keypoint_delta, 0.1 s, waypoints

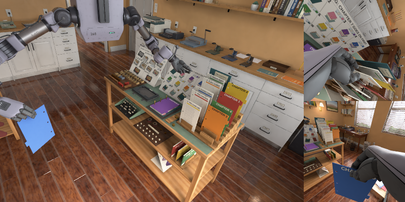R -512 560 642, 32 85 42, 91 -15 -39, 0, tips 15 42 124, 21 53 125, 5 53 124, -12 43 56, -28 40 51. L 319 513 1188, 76 17 -62, -32 -74 -60, 13, tips 15 -33 125, 22 -61 125, 5 -60 126, -11 -40 66, -27 -38 59. Base. Camera 867, 5 56 82, 100 -8 0

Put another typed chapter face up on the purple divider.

R499499499t504524489i499486494m500489494r500499500l500499501 L496538503520470525522456525t500500500i500501500m500500499r500500499l500500500 B500500500
